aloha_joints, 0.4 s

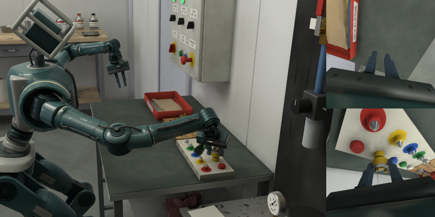R joints 74 44 -55 52 92 -78 -49, 649 -355 62, 36 44 -82, -77 64 0, 36. L joints 118 76 -100 119 -84 93 -46, 402 333 143, 21 0 -98, -98 0 -21, 20. Torso joints 246. Base. Camera 138 -1499 679, 24 91 -34, 97 -25 1
[2.058, 1.321, -1.748, 2.085, -1.471, 1.620, -0.810, 0.18, 1.288, 0.777, -0.960, 0.902, 1.606, -1.354, -0.864, 0.32, 0.246, 0.000, 0.000, 0.000]

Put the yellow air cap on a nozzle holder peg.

[2.058, 1.321, -1.748, 2.085, -1.471, 1.620, -0.810, 0.18, 1.278, 0.773, -0.958, 0.898, 1.605, -1.346, -0.869, 0.29, 0.246, 0.000, 0.000, 0.000]
